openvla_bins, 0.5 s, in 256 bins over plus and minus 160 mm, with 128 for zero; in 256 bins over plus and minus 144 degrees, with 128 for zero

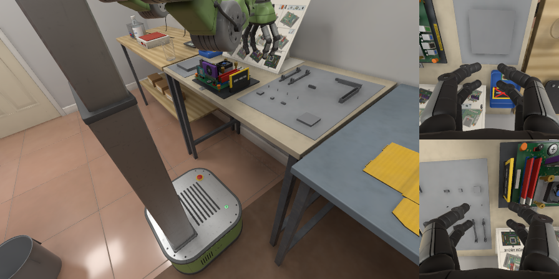R 182 -322 688, 13 74 66, -55 -50 66, 68, tips 18 -42 147, 18 42 147, -18 42 146, -18 -42 146. L -59 -560 995, 13 74 67, -56 -50 66, 28, tips 18 22 146, 18 -22 147, -18 -23 147, -18 22 146. Base. Camera 1193, -13 -74 -66

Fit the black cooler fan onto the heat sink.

186 166 70 128 128 128 138 128 128 128 128 128 128 128 128 128 128 128 128 128 128 128 128 128 128 56 128 128 128 128 128 128 128 128 128 128 128 128 128 128 128
